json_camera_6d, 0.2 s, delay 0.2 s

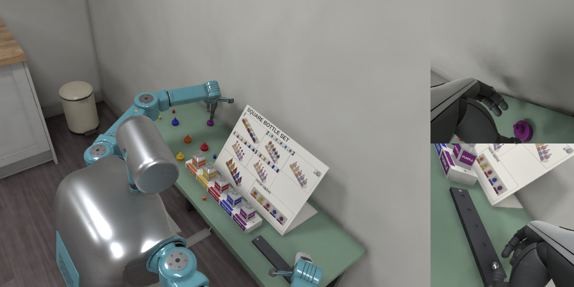R 257 425 1159, -6 75 66, 40 -59 70, 12, tips 17 28 106, 18 66 108, 6 44 74. L -20 -140 1713, -6 75 66, 10 66 -75, 47, tips 15 -16 124, 23 -78 125, 6 -78 125. Base. Camera 1092, 6 -75 -66
{"right": {"position": [0.257, 0.425, 1.159], "rotation": [-0.914, -0.307, 0.266, 0.402, -0.588, 0.702], "gripper": 0.012, "thumb": [0.017, 0.028, 0.106], "index": [0.018, 0.066, 0.108], "middle": [0.006, 0.044, 0.074]}, "left": {"position": [-0.020, -0.140, 1.713], "rotation": [0.993, -0.023, 0.118, 0.104, 0.658, -0.746], "gripper": 0.047, "thumb": [0.015, -0.016, 0.124], "index": [0.023, -0.078, 0.125], "middle": [0.006, -0.078, 0.125]}, "base": [0.000, 0.000, 0.000]}

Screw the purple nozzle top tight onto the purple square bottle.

{"right": {"position": [0.256, 0.437, 1.170], "rotation": [-0.914, -0.307, 0.266, 0.402, -0.588, 0.702], "gripper": 0.012, "thumb": [0.017, 0.028, 0.106], "index": [0.018, 0.066, 0.108], "middle": [0.006, 0.044, 0.074]}, "left": {"position": [-0.020, -0.141, 1.713], "rotation": [0.993, -0.023, 0.118, 0.104, 0.658, -0.746], "gripper": 0.047, "thumb": [0.015, -0.015, 0.124], "index": [0.023, -0.078, 0.125], "middle": [0.006, -0.077, 0.125]}, "base": [0.000, 0.000, 0.000]}
